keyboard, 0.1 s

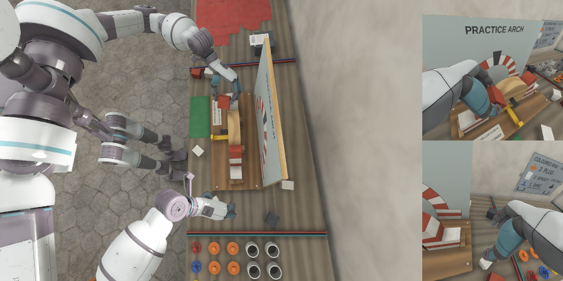R -57 818 -1, 12 97 23, 88 1 -48, 74, tips 21 10 154, 30 104 155, 5 105 155. L -27 777 444, -11 82 -56, -98 1 21, 49, tips 22 -21 153, 30 -90 155, 6 -90 155. Base. Camera 1024, -11 95 30, 99 11 0

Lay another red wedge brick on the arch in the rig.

R> a6 f21 s3 k2 e6 j2 L> d9 f8 w5 k2 q3 x15
